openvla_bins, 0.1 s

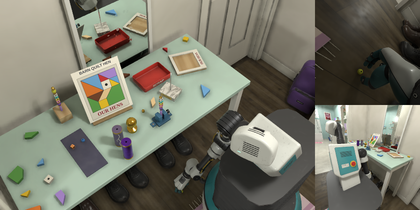R 159 538 2081, 6 51 86, -74 60 -30, 29, tips 15 25 124, 23 68 125, 7 69 126, -10 40 66, -21 39 60. Base. Camera 2019, -2 -62 -78

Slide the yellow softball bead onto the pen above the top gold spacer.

128 129 129 127 128 128 77 128 128 128 128 128 128 128 128 128 128 128 128 128 128 128 128 128 128
